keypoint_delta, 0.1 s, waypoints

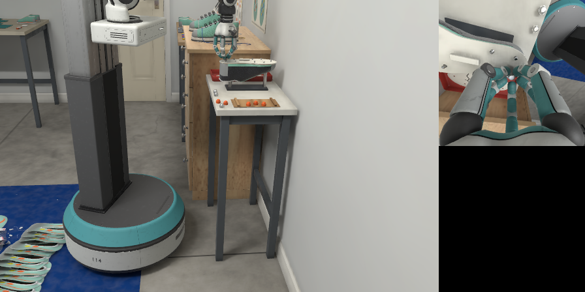R 41 403 1829, 0 100 0, -82 0 57, 19, tips 0 -18 147, 17 -6 146, 10 14 146, -10 14 147, -17 -5 147. Camera 1379, 1 43 90, 100 -3 0

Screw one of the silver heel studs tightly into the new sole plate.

R500500500502500517498500484t500501499i499500500m500499500r500500500l500500500
